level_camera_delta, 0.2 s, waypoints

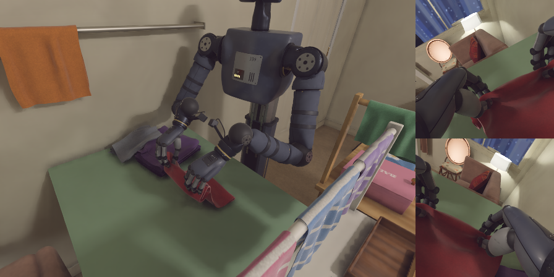R -122 497 628, 4 96 -29, -76 -16 -64, 7, tips 17 38 123, 21 60 125, 4 60 125, -13 57 122, -28 57 109. L -33 497 523, -27 96 8, 75 16 64, 7, tips 16 -38 123, 21 -59 125, 4 -59 125, -12 -55 122, -28 -56 110. Base. Camera 1441, 1 53 85, 100 -3 0

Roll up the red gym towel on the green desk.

R490470491497500503493t500513496i500491497m500495499r500498499l500499500 L490470492497500503493t501486495i500509497m501505498r500501500l500500500 B500500500
